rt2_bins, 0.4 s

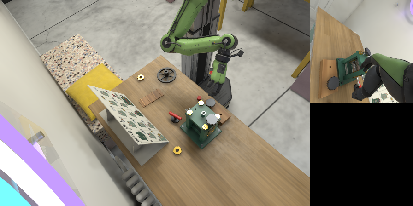R 345 -407 208, -20 -28 -94, 68 -73 7, 69, tips 15 5 124, 24 89 126, 6 88 125, -10 40 66. Base. Camera 668 -907 1071, -45 24 -86, 63 77 -11

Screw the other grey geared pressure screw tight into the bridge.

0 143 144 79 172 97 76 73 128 128 128 128 128 128 128 128 128 128 128 128 128 128 128
